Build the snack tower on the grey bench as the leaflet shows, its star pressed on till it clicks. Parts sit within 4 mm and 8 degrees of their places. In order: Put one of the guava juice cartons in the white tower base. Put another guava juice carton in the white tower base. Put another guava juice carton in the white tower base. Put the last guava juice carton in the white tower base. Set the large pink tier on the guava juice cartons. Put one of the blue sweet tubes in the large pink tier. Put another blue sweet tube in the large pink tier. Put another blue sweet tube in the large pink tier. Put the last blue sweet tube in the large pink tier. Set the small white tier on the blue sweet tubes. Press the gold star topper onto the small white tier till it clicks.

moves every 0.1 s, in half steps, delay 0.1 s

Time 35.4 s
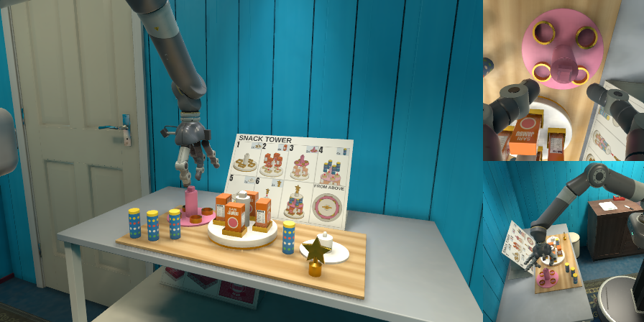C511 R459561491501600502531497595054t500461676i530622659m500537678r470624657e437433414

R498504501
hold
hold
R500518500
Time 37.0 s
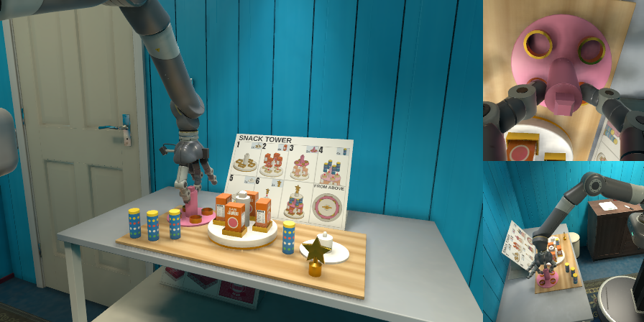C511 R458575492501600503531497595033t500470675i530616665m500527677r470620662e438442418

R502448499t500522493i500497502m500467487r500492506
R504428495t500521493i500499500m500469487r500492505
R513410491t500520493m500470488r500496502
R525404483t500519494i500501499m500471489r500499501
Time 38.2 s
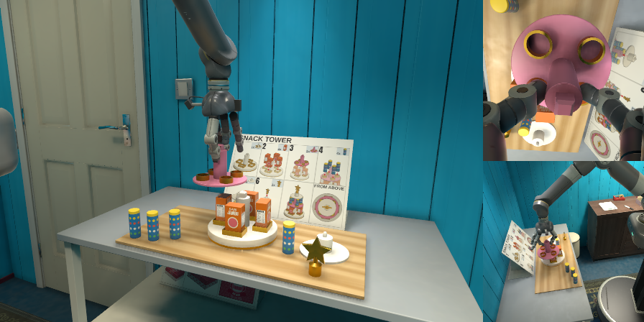C511 R488538470501600503529497596034t500470675i530603673m500527677r470598675e449416394

R561504457r500497501
R546510467m500476491
R525516483t500515495
R510518493
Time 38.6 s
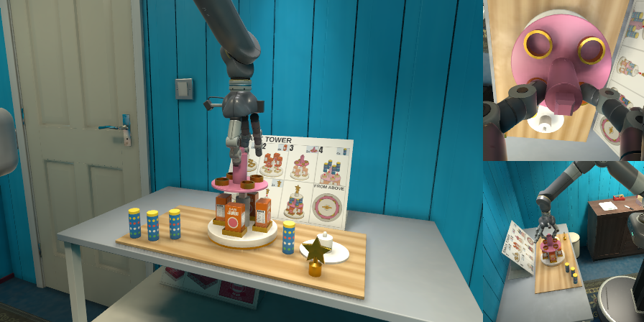C511 R499539462500600503529497596034t500470675i530603673m500527677r470594676e453417391

R500512500
hold
hold
hold
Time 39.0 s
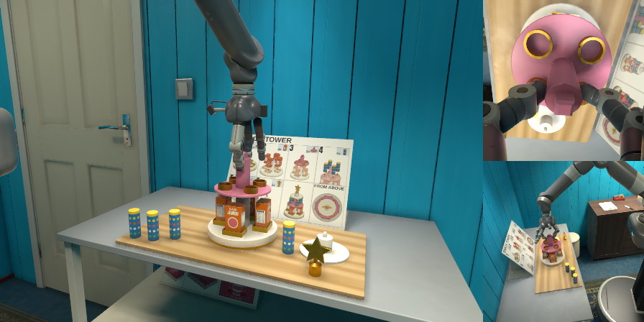C511 R500541461501600502529497596034t500470675i530603673m500527677r470594676e454418391

R499504498501498497500e503496492
R499508498503496496500e503496494
R500512500
R500514500
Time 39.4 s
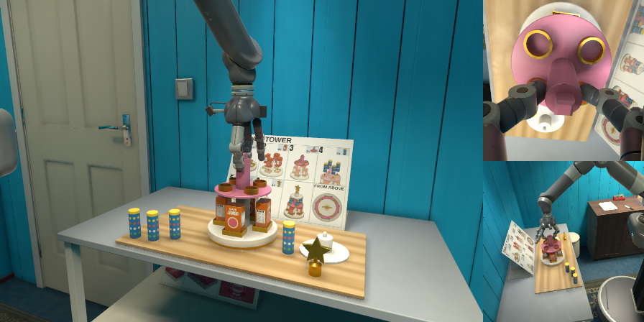C511 R501542461502600504527496596034t500470675i530603673m500527677r470594676e455418391

R500520500
R500520500
R499516498
R499510498
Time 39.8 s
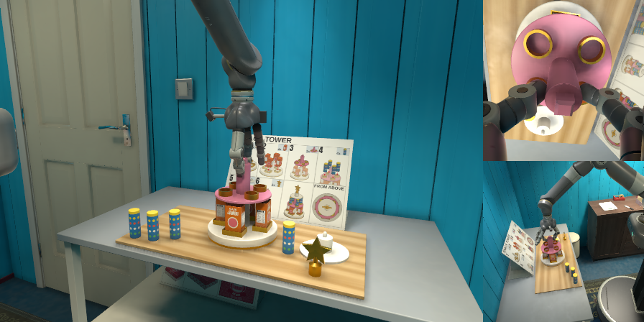C511 R500546461502600504527496596034t500470675i530603673m500527677r470594676e455420392

R500506500
hold
hold
hold
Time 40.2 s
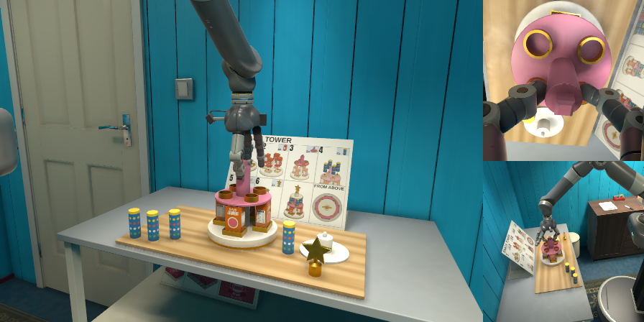C511 R500547461502600504527496596034t500470675i530603673m500527677r470594676e456420392

Rt500508498i500502499m500487496
R500500500t500501500i500501500m500499500
R500498500t500498500m500501500
R500494500t500497500m500502500
R499480498t500496500i500499500m500503500
R503464496t500500499i500501500m500500499r500502499
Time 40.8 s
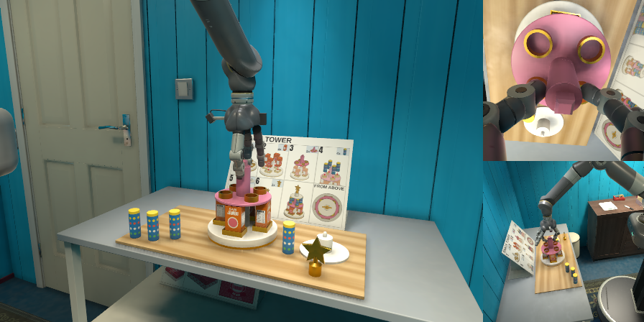C511 R501546461502600504527496596038t500468676i530604673m500529678r470594676e455420392

R518458482t500500499i500503498m500501500r500504498
R539464466498502501500t500501500i500505497r500505498
R556502451t500499500i500512492r500516491
R566542445501502502500t500499501i500514490m500501500r500520488
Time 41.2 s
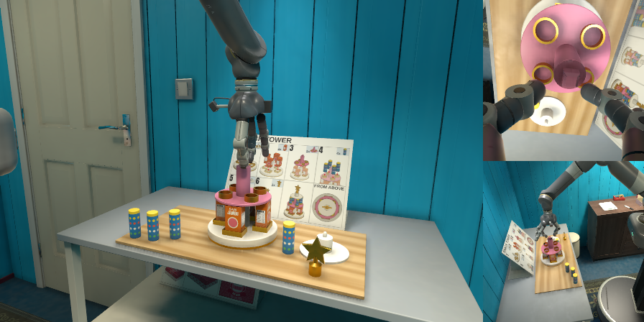C511 R506537456502600503528496596040t500467675i530606671m500531678r470598674e457416386

R565568443501504502500m500501500r500519488
R563574447i500507494r500515490
R559576449500502500500i500505495r500509493
R555574453i500505496
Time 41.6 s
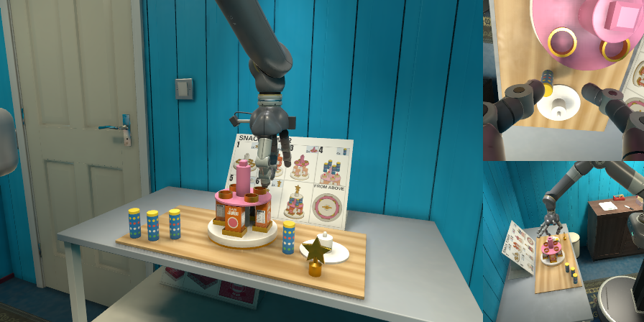C511 R520552443501600503530497595042t500466676i530618663m500531678r470620661e467425383

R547568460i500508493r500503497
R534558471500502500500
R519542484i500505496
R509528491
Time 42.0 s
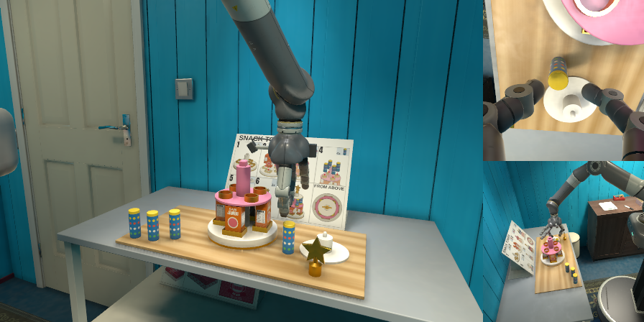C511 R529564436500600503530497595042t500466676i530623658m500531678r470624657e474432382

R503514496501500497500
hold
hold
hold
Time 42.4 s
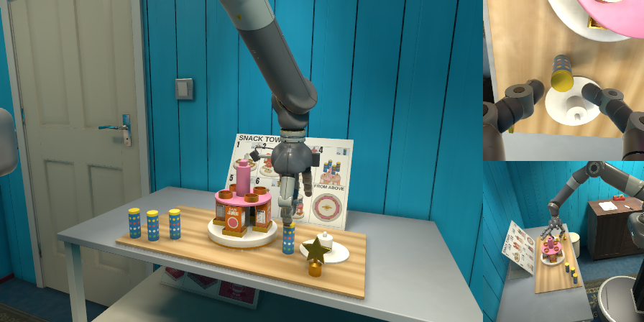C511 R530568434501600503531497595042t500466676i530625657m500531678r470624657e475434382

R500518500
R500536500t500504500m500496500
R501540502t500505500
R500534500t500505500m500496500
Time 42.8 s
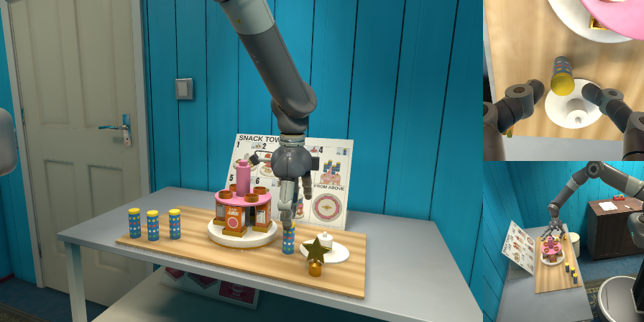C511 R530572434501600503531497595041t500467676i530625657m500531678r470624657e476437383

R497520499t500505500m500496500
Rt500505500m500496500
R501502502m500496500
Rt500503499i500499501m500496499r500499501
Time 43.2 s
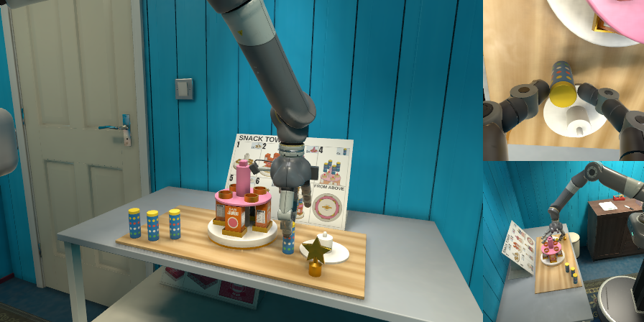C511 R530576435501600503531497595029t500473676i530625657m500525678r470624657e477440384

R500500500t500510497i500495504m500484495r500495504
R500490500t500517494i500493506m500475490r500493506
R500478500i500493506r500492506
R500460500i500492506m500478492r500492506
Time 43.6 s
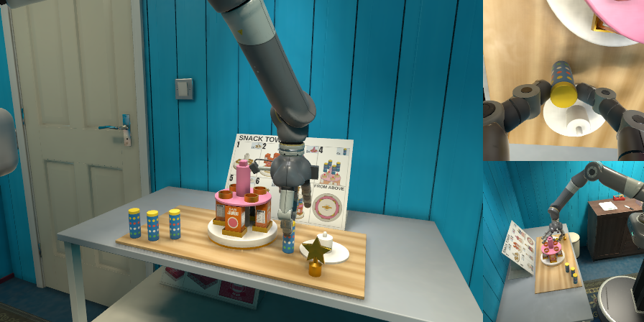C511 R530574435501600503531496595024t500475675i530620661m500522677r470620661e476438383

R496442500t500513495i500492506m500481493r500492506
R491424505500502500500t500512496i500492506m500483494r500492505
R486412507t500511497i500492505m500484495r500492505
R475410513498506501500t500510497i500492505m500485495r500492505
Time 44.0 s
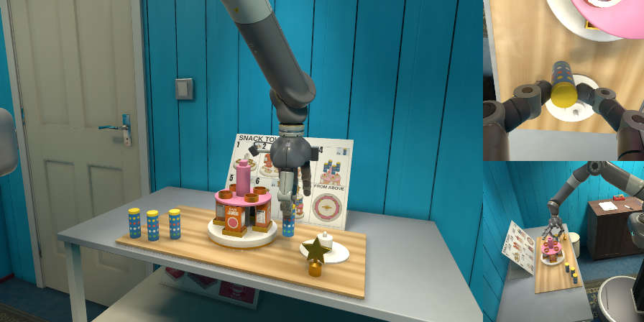C511 R529562435502600504531496595024t500476675i530612667m500523677r470611667e473430381

R464416521498508501500t500509497i500493504m500486495r500492505
R448430530501510502500i500493504m500487496r500492504
R436442538503514501500t500508497i500494503m500488496r500491504
R435460536500514500500i500495503r500493504
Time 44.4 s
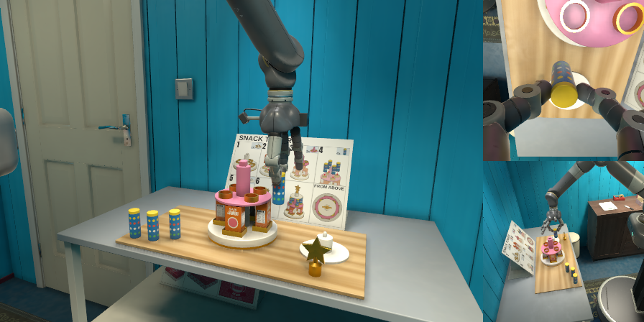C511 R519542441502600504538495592024t500475676i530602673m500523678r470601673e460415381

R439478534500512500500t500507498i500496502m500489497
R451500528500510500500i500496502
R467516519500508500500i500498501
R485520510i500498500r500499500
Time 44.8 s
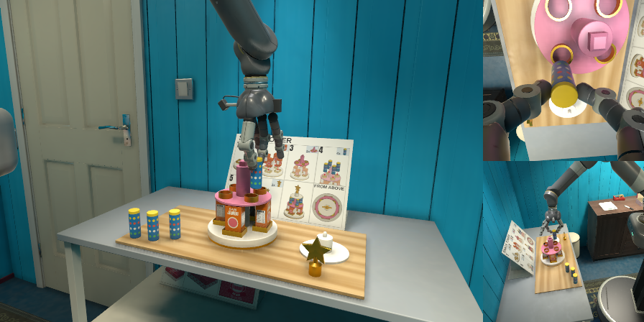C511 R507538448503600504546495589025t500475676i530597676m500523678r470595676e454412384

R496518502
R500512500t500506498i500498500m500490497
hold
Rm500491497
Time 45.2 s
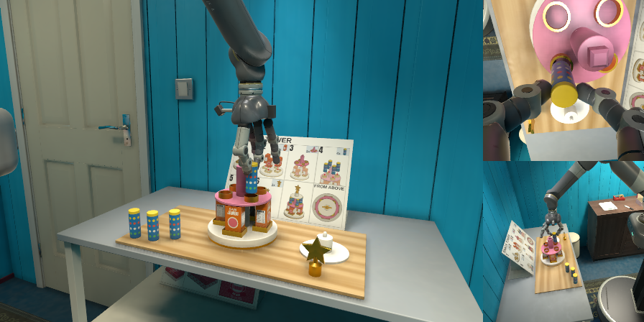C511 R506541449503600504547495588025t500475676i530595676m500523678r470594676e454413385

hold
hold
R500504500502500499500
R500510500504500498500
R500514500
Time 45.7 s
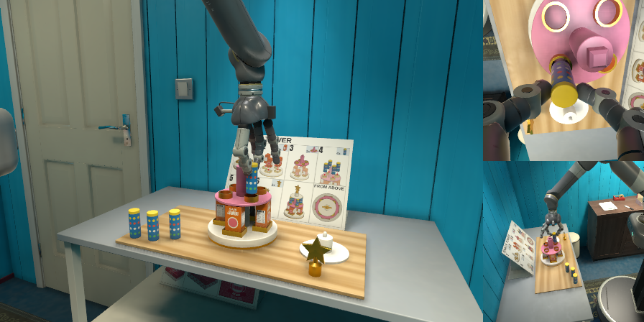C511 R506542449504600506547493588025t500475676i530595676m500523678r470594676e454413385

R499516498
R499518498
R500518500
R500514500
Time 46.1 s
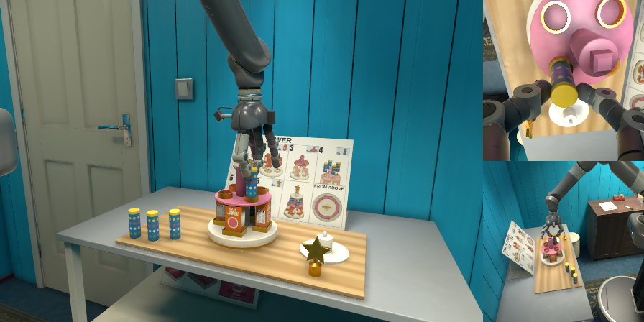C511 R506545449504600506547493588025t500475676i530595676m500523678r470594676e456414386

R500510500
hold
R500504500
hold
hold
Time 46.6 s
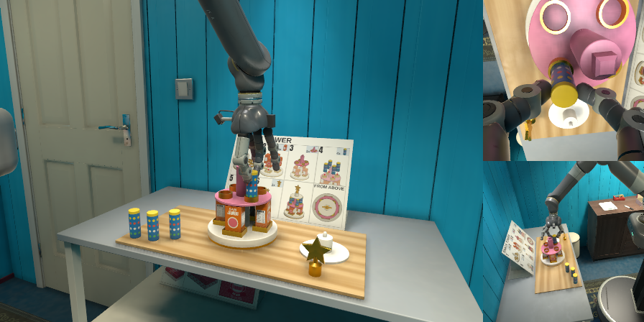C511 R506547449504600506547493588025t500475676i530595676m500523678r470594676e456415386

Rt500505499m500493498
R500500500t500502499m500497499
R500498500t500499500m500501500
R500494500t500498500m500502500
R497482499t500497500m500503500
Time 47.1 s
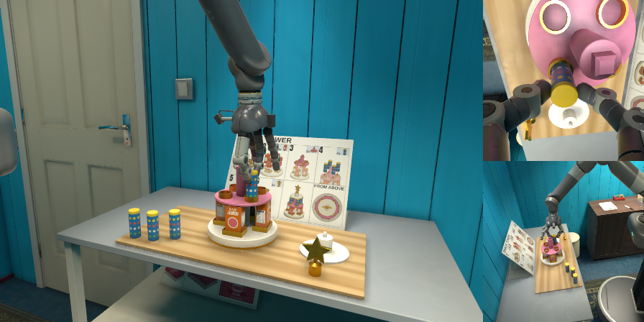C511 R506546449504600506547493588027t500474676i530595676m500524678r470594676e456415386

R496466500t500496500m500504500
R480450501t500493500i500514493m500506500r500514492
R461444502498500501500i500520489r500520489
R433458506r500520488
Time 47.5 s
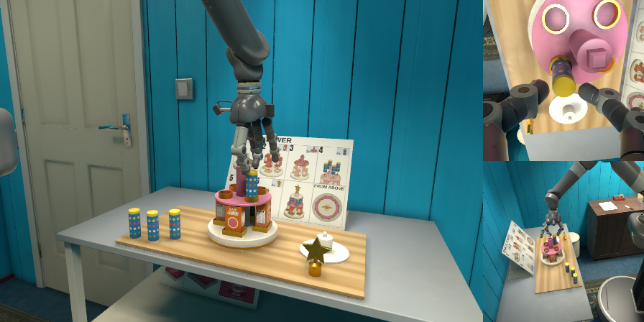C511 R504539449504600506547493588035t500470676i530597675m500528678r470596675e453410384

R408484505i500515489r500514490
R398508508496500502500i500512491r500512491
R398522508t500499500i500510492
R403534508r500506495
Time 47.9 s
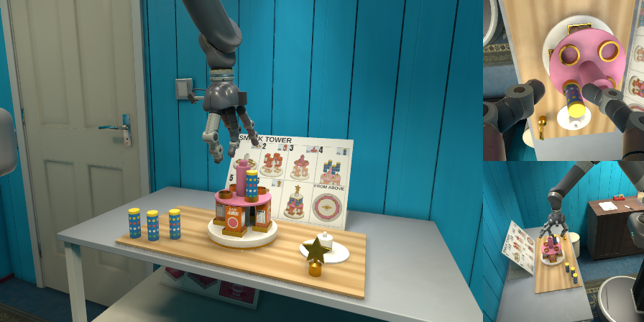C511 R486534450503600505547494588042t500466676i530618662m500532678r470618662e442403383

R406544506499500503500
R412558505497500504500r500501499
R422570507
R440580506
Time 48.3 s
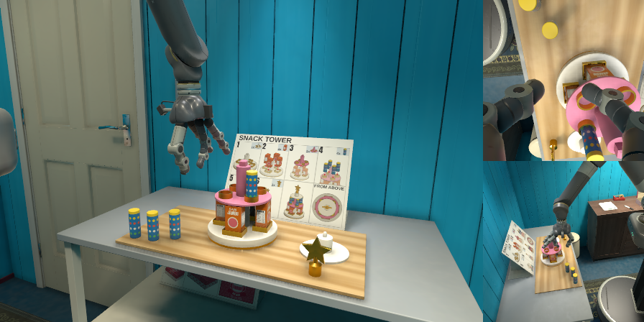C511 R465543452502600504547496588043t500466676i530624657m500532678r470624657e436403388

R454586503
R471580501
R485568501
R496546500500500500500
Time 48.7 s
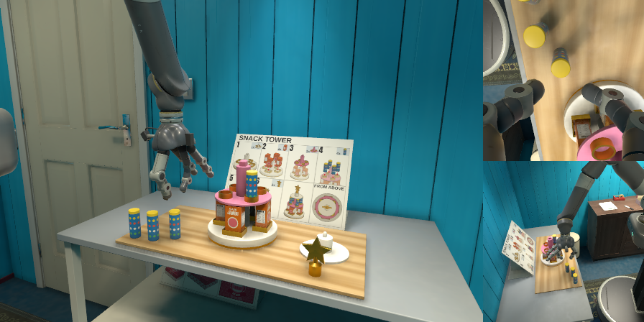C511 R454563453502600503547497588043t500466676i530624657m500532678r470625657e435414400

R499528498
R500514500
hold
R500502500
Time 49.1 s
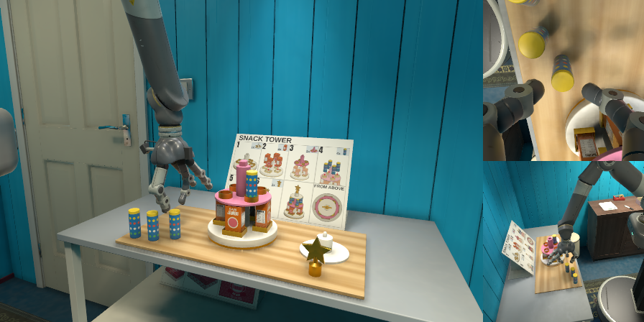C511 R454568453502600503547497588043t500466676i530624657m500532678r470625657e435416402

hold
R500504500
R500518500
R500532500t500504500m500496500
R500538500t500505500m500495500
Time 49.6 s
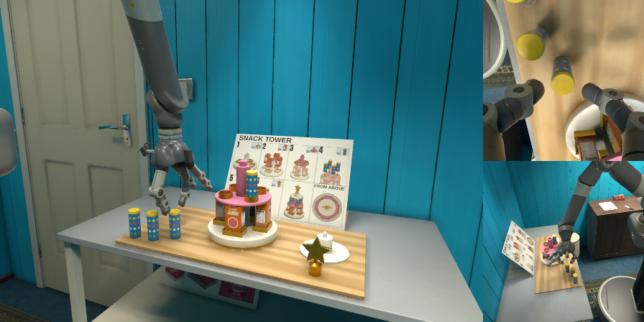C511 R453572453502600503547497588042t500466676i530624657m500531678r470625657e436418404

R500534500t500505500m500495500
R500520500t500505500m500495500
R500508500t500505500m500495500
Rt500501500m500499500
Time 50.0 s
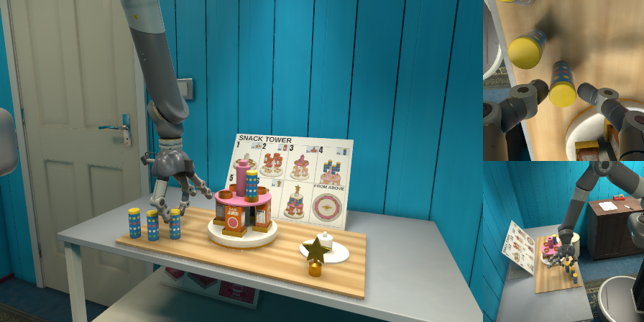C511 R454576454502600503547497588031t500471676i530624657m500526678r470625657e437421406

Rt500506498i500498502m500490497r500497502
R500500500t500512496i500494505m500481493r500493506
R500490500t500516495i500493506m500476491r500493506
R502478499t500515495i500492506m500479492r500492506
R502458499i500492506r500492506
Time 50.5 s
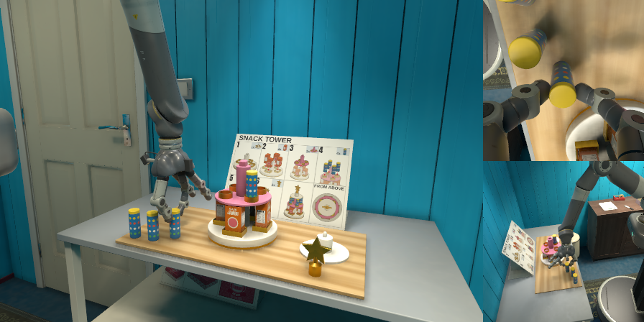C511 R453574454502600503547497588024t500474675i530619662m500522677r470618662e436420405

R505442502t500513496i500492506m500482493r500492506
R518426509t500512496i500492505m500483494r500492505e505456457
R532418515t500511497i500492505m500484495r500492505e510458454
R550422523i500492505m500485495r500492505e509470461
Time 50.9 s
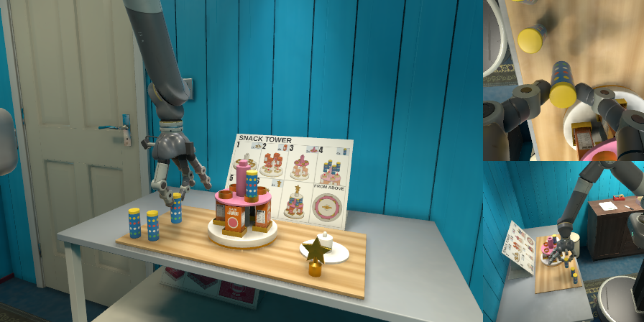C511 R456560455502600503547496588024t500474675i530609669m500522677r470609669e437411396

R560432529t500510497i500492505r500492505
R569444536t500509497i500492505m500486495r500492504
R578452538500500500500i500493504m500487495
R582462541t500508498m500488496
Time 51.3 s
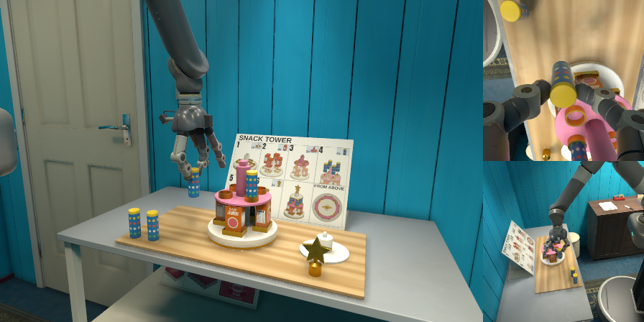C511 R470545461502600503547497588025t500475675i530600674m500522678r470599674e441410393

R582468541i500498501r500496501
R576478537i500499500
R567486533502500499500
R554500526t500507498i500499500m500489497
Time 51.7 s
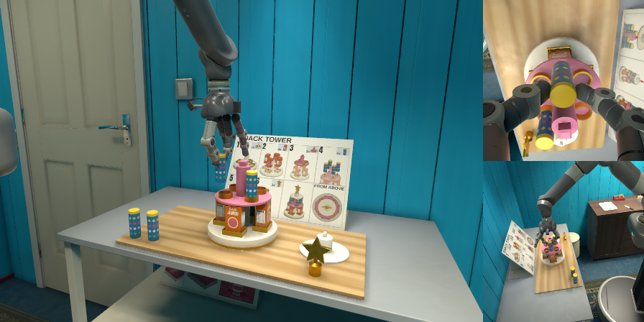C511 R488538470501600503547497588025t500474676i530597676m500522678r470594676e448417395

R539514518i500498501m500490497
R519520510
R506518503t500506498m500490497
R500510500i500499500m500491497
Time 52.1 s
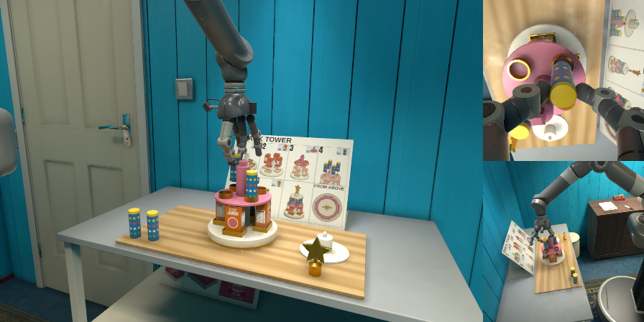C511 R495540473501600503547497588025t500474676i530595676m500523678r470594676e451422398

hold
hold
hold
R499506498
